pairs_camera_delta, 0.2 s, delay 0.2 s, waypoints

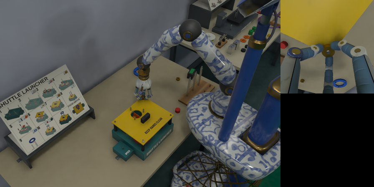R 20 18 1585, 1 72 70, -76 -45 47, 22, tips 0 -17 146, 19 5 146, -14 14 146. Base. Camera 2022, 0 -71 -70

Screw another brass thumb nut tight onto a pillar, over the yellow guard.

position x=+0 y=+0 z=+0 rotation rx=-0.1 ry=+17.7 rz=+17.2 grip=-16 thumb thumb_x=+0 thumb_y=+14 thumb_z=-7 index index_x=-25 index_y=-1 index_z=-11 middle middle_x=+14 middle_y=-21 middle_z=-11 | base forward=+0 left=+0 turn_left=+0.0
